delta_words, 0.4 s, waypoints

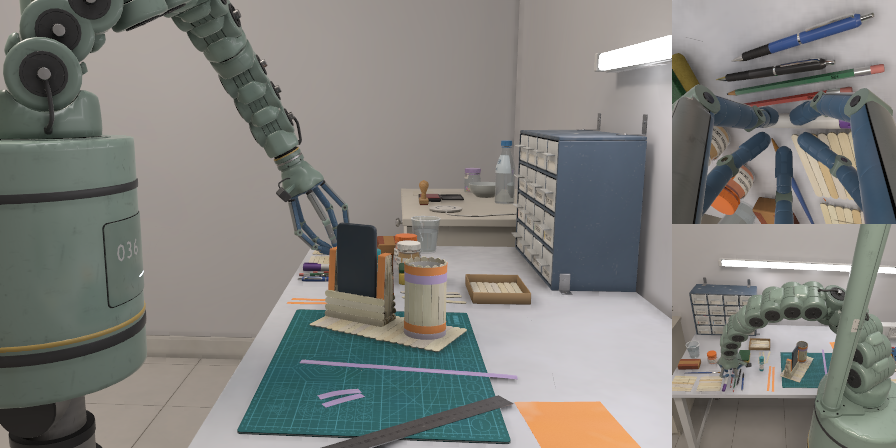R -6 290 1377, 44 89 8, -23 3 97, 24, tips 0 -18 191, 17 -6 191, 11 15 191, -11 15 192, -17 -6 192. Camera 356, 0 17 98, 100 1 0

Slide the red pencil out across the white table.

R right 2 down 32 near 2 tipaway 0 open 1t500499500i500500500m500500500r500501500l499499500
